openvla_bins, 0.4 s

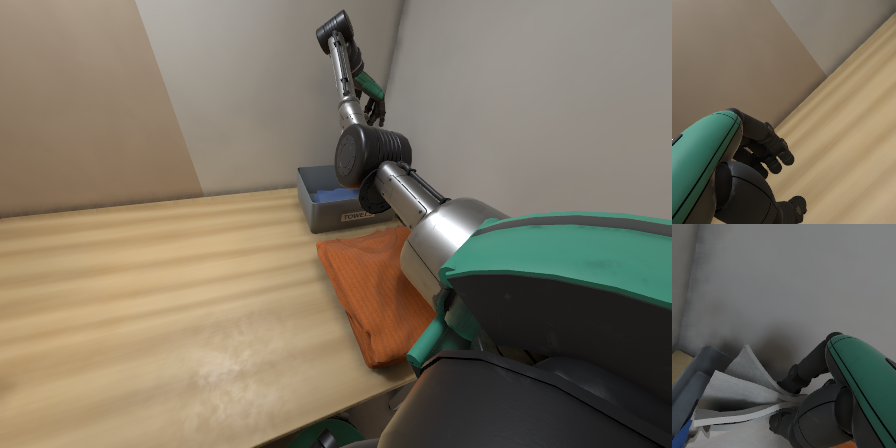R 76 -297 651, -9 68 73, 95 -16 26, 4, tips 10 33 124, 21 50 125, 9 54 126, -12 46 121, -28 85 110. L -555 129 277, -11 45 89, 1 89 -45, 30, tips 15 -24 124, 21 -69 125, 4 -70 125, -12 -70 122, -28 -72 109. Base. Head -43 35. Camera 506, 8 -76 -65

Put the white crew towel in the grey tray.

140 131 136 129 131 128 0 128 128 128 128 128 128 128 128 128 128 128 128 128 128 128 128 128 128 128 128 128 81 128 128 128 128 128 128 128 128 128 128 128 128 128 128 128 128 128 128 128 128
